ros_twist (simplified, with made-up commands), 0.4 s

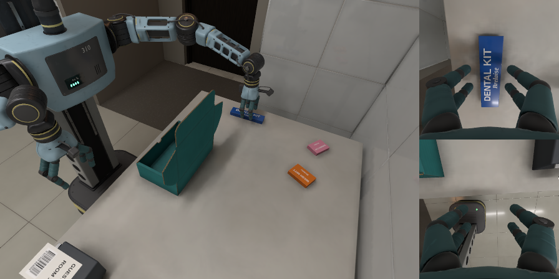R 362 -270 141, 10 0 -99, 1 -100 0, 69, tips 18 -43 131, 19 43 131, -19 43 131, -19 -42 131. L 629 372 34, 9 1 -100, 12 -99 0, 60, tips 19 38 131, 19 -38 131, -19 -38 131, -19 38 131. Base. Camera 865 -425 684, -33 61 -72, 86 50 4

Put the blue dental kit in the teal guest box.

right_twist: {linear: {x: 0.000, y: 0.000, z: 0.000}, angular: {x: 0.00, y: 0.00, z: 0.00}}
right_gripper: {position: 0.069}
right_thumb: {thumb_x: 0.000, thumb_y: 0.000, thumb_z: 0.000}
right_index: {index_x: 0.000, index_y: 0.000, index_z: 0.000}
right_middle: {middle_x: 0.000, middle_y: 0.000, middle_z: 0.000}
right_ring: {ring_x: 0.000, ring_y: 0.000, ring_z: 0.000}
left_twist: {linear: {x: 0.001, y: 0.000, z: -0.016}, angular: {x: 0.00, y: 0.00, z: 0.00}}
left_gripper: {position: 0.060}
left_thumb: {thumb_x: 0.000, thumb_y: 0.000, thumb_z: 0.000}
left_index: {index_x: 0.000, index_y: 0.000, index_z: 0.000}
left_middle: {middle_x: 0.000, middle_y: 0.000, middle_z: 0.000}
left_ring: {ring_x: 0.000, ring_y: 0.000, ring_z: 0.000}
cmd_vel: {linear: {x: 0.000, y: 0.000}, angular: {z: 0.000}}
